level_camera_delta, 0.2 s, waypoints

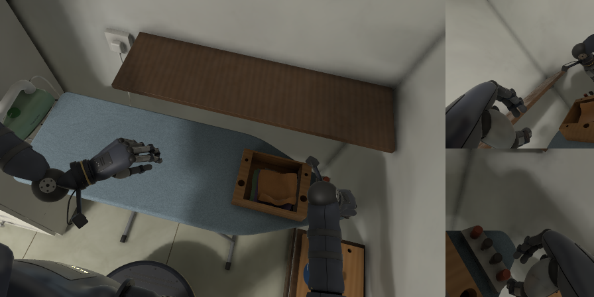R 384 865 272, 0 100 0, 98 0 21, 33, tips 15 23 124, 24 71 126, 6 71 125, -10 41 66, -21 39 60. L -132 685 318, 66 67 34, -59 74 -31, 24, tips 15 -27 124, 23 -67 125, 7 -66 125, -10 -40 66, -21 -39 60. Base. Camera 1833, 6 88 47, 100 -7 0

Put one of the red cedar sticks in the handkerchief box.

R500515500500500500501t500500500r500500500l501500499 L500500500498501500499t500501500i500499500m500500500r500500500l500500500 B500500500
